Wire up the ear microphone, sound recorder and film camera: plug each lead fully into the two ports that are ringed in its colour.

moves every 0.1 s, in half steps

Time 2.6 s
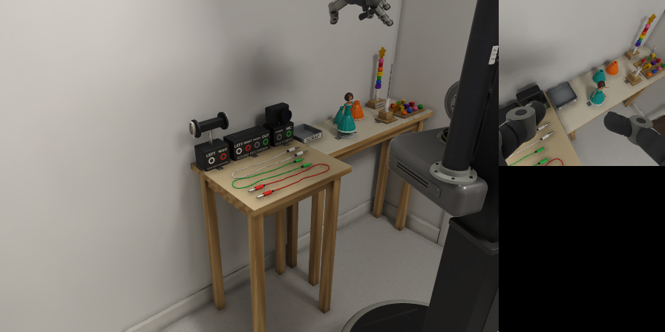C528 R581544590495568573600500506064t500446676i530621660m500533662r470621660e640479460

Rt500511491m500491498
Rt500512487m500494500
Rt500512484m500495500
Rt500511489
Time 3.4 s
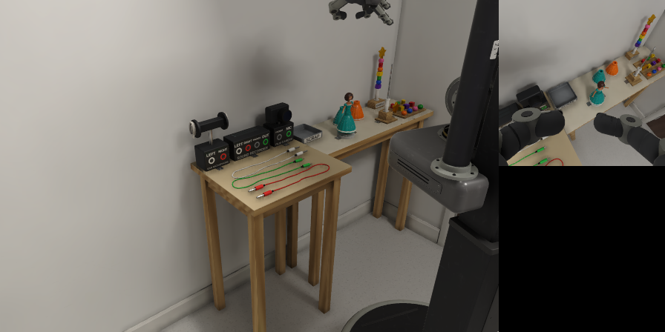C528 R581544590495568573600500506029t500471657i530621660m500523660r470621660e640478460

R494510503496500502500t500504500i500503497m500496499r500503497
R492516505496502502500t500501500i500504497m500499500r500504497
R490522505494502503500t500502499m500496498
R486526505492502503500t500502500m500502500
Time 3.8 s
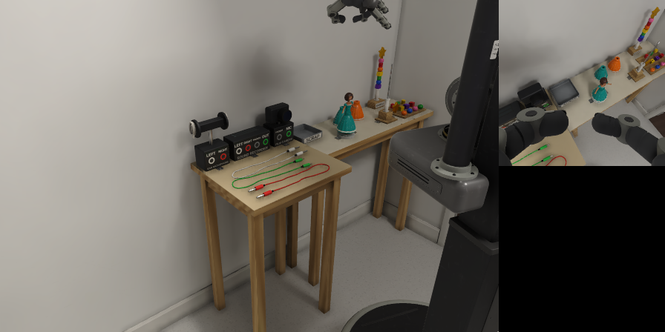C528 R579547591495570571600502505024t500474658i530623659m500521659r470623659e638478463

R482530506492502503500
R480536506490502503500
R478542506488502503500m500501501
R476546506488502503500
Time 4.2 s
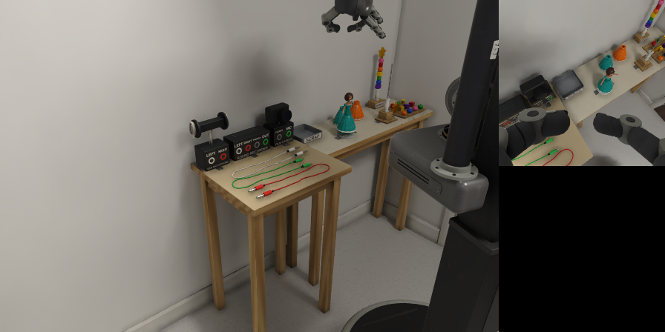C528 R575555592495575565600504503024t500475658i530624657m500523660r470624657e634477469

R474550504488504503500
R472554502486504503500
R470558503486504501500
R470562503486506501500
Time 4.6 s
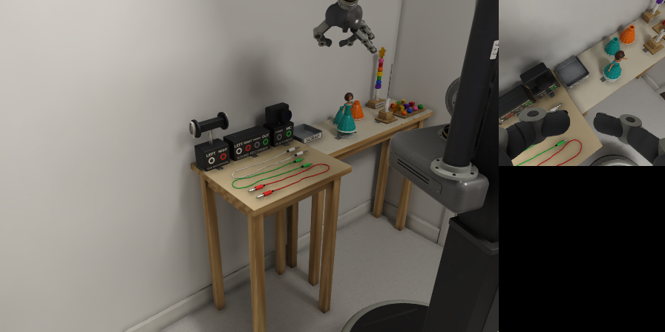C528 R569567593496582558600506499024t500475658i530625657m500523660r470625657e627478478

R468566501486506501500e455508540
R468568499486506499500
R463576495486508499500
R464576497488508497500e439516536
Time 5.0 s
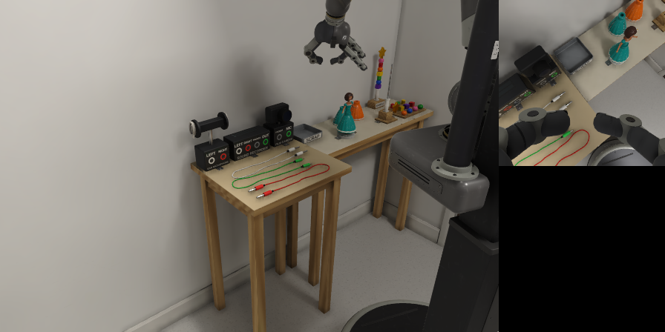C528 R561583592499587549600505493024t500475658i530625657m500523660r470625657e616480487

R471572494488508497500e439518532
R471572491488508497500e436522528
R471574491490508497500e434526524
R471574489492508495500e431528518
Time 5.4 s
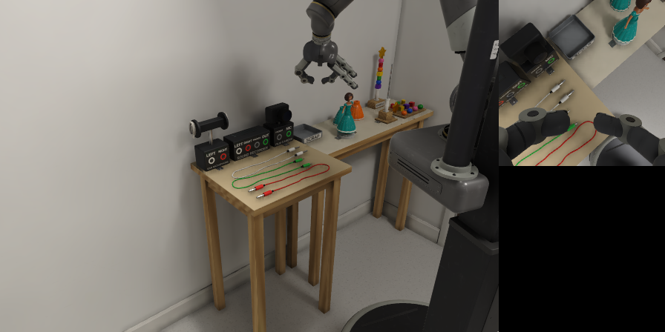C528 R555599590504591541599501486024t500475658i530625657m500523660r470625657e601485493

R475570488493508493500e431532514
R477568488495508492500e429536510
R475568488495508494500e428538504
R477566486497508492500e428542500
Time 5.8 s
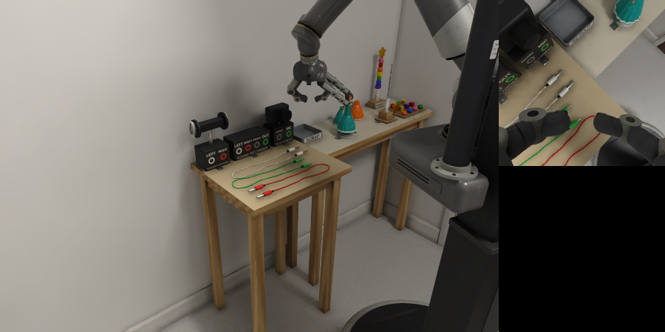C528 R550615587512593536598495480024t500475658i530625657m500523660r470625657e585493496

R479562488499508492500e429544494
R481558490501508492500e433546490
R481554490503506492500e434548486
R481550490503506492500e436550480
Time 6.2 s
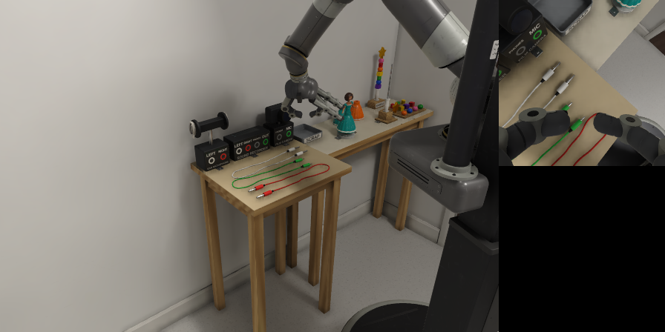C528 R545628585520591535596489474024t500475658i530625657m500523660r470625657e570503493

R483548489505506493500e440550475
R483544491507504493500e443550471
R483540493507502493500e447552469
R481536494507502493500e453552468
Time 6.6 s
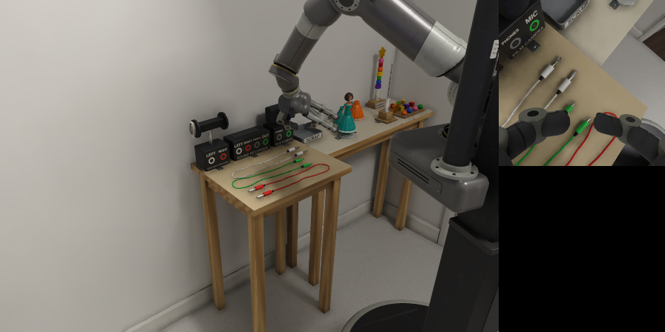C528 R541638583527588539594485470024t500475658i530625657m500523660r470625657e557515487

R481532494509502493500e457552466
R483528493510502495500e461550463
R482524496510500495500e465548465
R482522496510500495500e469546465
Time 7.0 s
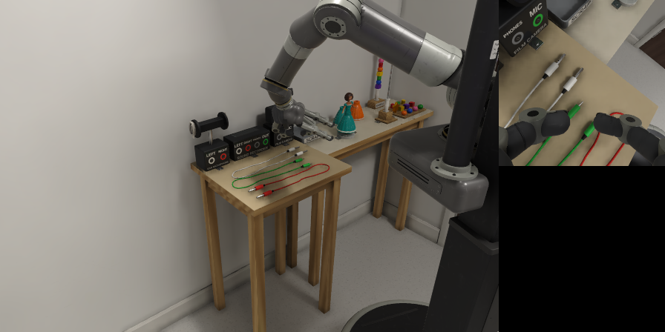C528 R537645582531584544593483467024t500475658i530625657m500523660r470625657e548526480

R482520496510500497500e473544464
R482516496510498497500e477542466
R484512497510498497500e481538468
R486512497508498497500e483536471
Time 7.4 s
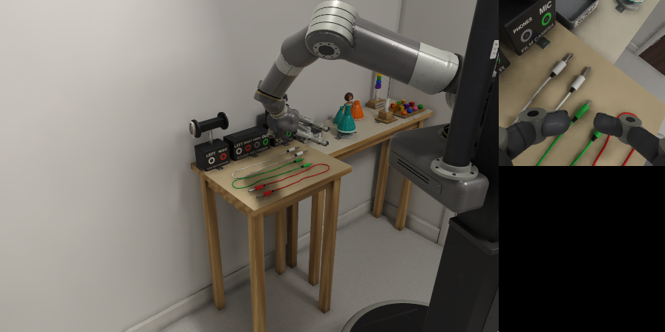C528 R533648581533580550593483467024t500475658i530625657m500523660r470625657e543536472

R486510495508498497500e488530475
R486508497508498499500e490528477
R488506497506498499500e490528479
R492506497504498500500e492522483
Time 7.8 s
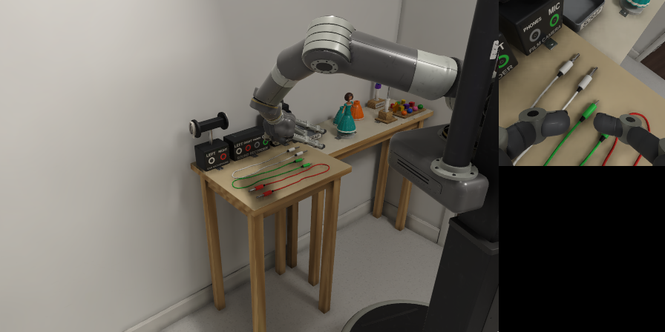C528 R530650580533577555593484467024t500475658i530625657m500523660r470625657e541542467

R492504499504500500500
hold
R496502498502498500500
hold
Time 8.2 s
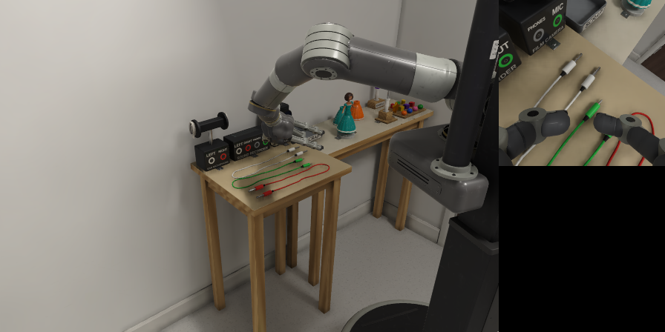C528 R529651580533576557593484467024t500475658i530625657m500523660r470625657e540545465

R500500500500500500500
hold
hold
R504502502t500499500m500501500
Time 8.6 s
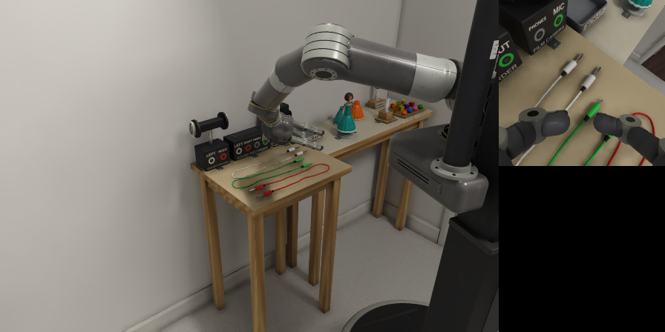C528 R529651580533576557593484467024t500475658i530625657m500523660r470625657e540545465

R517514515t500497500m500503500
R535528531
R546544546t500498500
R549552552
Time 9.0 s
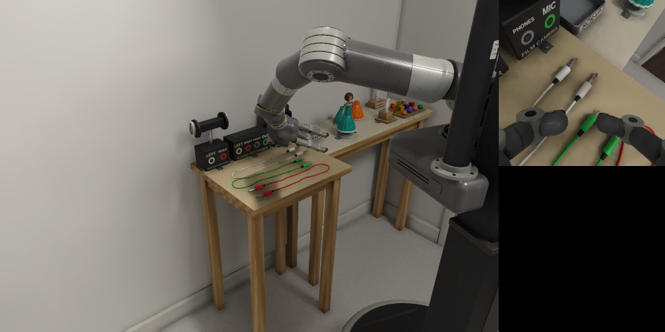C528 R535657586533576557593484467029t500473658i530625657m500525660r470625657e539548471

R538550547
R527544534
R518536524
R512530517
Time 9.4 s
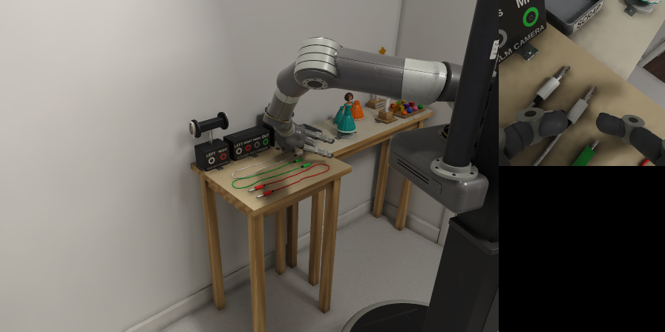C528 R542667595533576557593484467030t500473658i530625657m500526660r470625657e538555479

R507524509
R504518504
R502510502
hold
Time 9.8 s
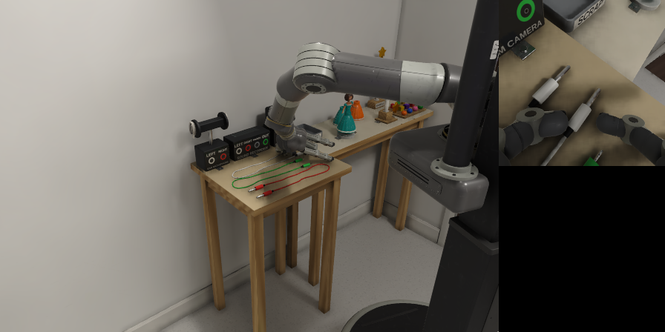C528 R542671596532576557593485467029t500473657i530625657m500526660r470625657e537557481

hold
Rt500504501m500496500
Rm500495500
Rt500504501m500495500
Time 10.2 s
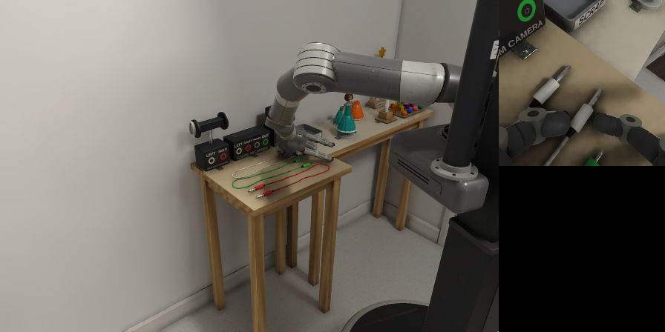C528 R542671596532576557593485468023t500476657i530625657m500522660r470625657e537557481

Rt500503501m500495500
Rm500495500
Rt500502501m500495500
Rt500503501m500495500
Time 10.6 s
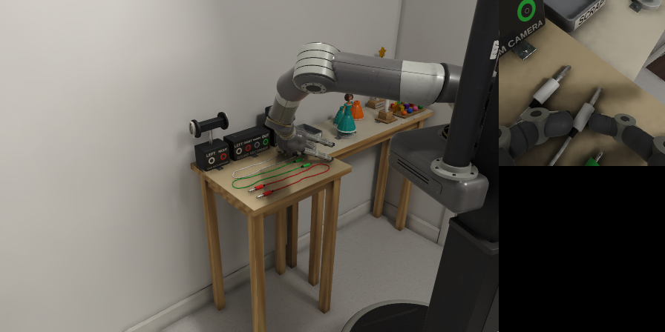C528 R542671596532576557593485467015t500479657i530625657m500517660r470625657e537557481

Rm500500499
Rt500500499i500499501m500497498r500499501
Rt500500499i500495505m500496498r500495505
Rt500501499i500493506m500494498r500493506
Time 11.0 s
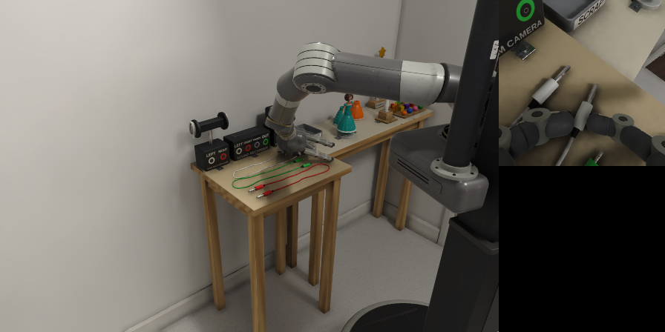C528 R543671596532576557593485467012t500480657i530622659m500514659r470622659e537557481

Rm500496499
Rt500502500i500496503r500496503
Rt500503500i500496503m500497500r500496503
R502500500t500503500i500495504m500496499r500495504
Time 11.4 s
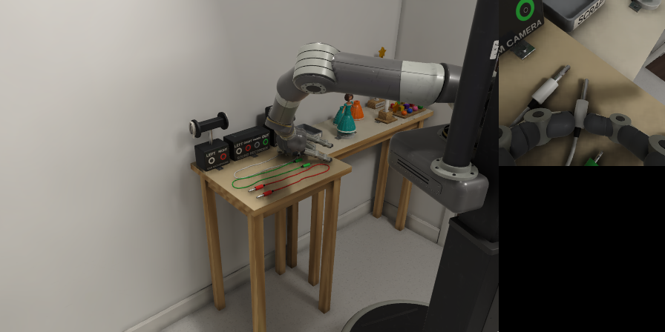C528 R543671596532576557593485467008t500481657i530616664m500512659r470616664e537558481

R502492500t500504499i500494504m500495498r500494504
R500484500500502500500t500505499i500494504m500494497r500494504
R500476500i500494504m500493497r500494504
R500470500t500503499i500492505m500496498r500492505
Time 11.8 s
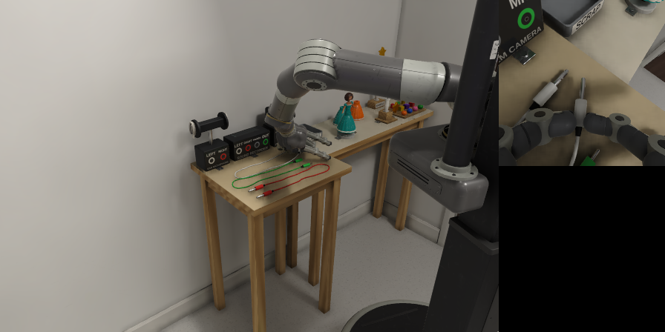C528 R543667596533576556593485467007t500482657i530609669m500512660r470609669e538555481

R500468500i500493504r500492505
R502472500
R500482500t500503499i500496502m500495498r500496502
Ri500496502r500497501
